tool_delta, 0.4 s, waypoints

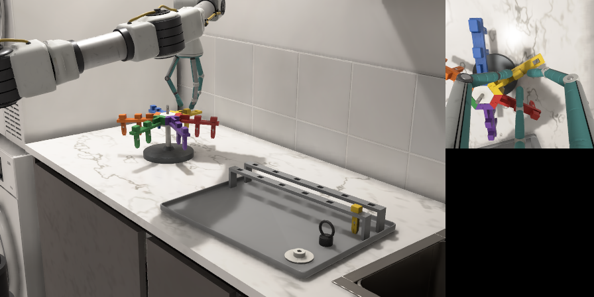R -100 446 1803, -2 100 4, 99 2 -11, 32, tips 0 -22 200, 19 11 200, -19 11 200. Base. Camera 588, 0 31 95, 100 0 0

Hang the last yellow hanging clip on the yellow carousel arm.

R377599487496497541501t500500500i500500500m500500500 B500500500
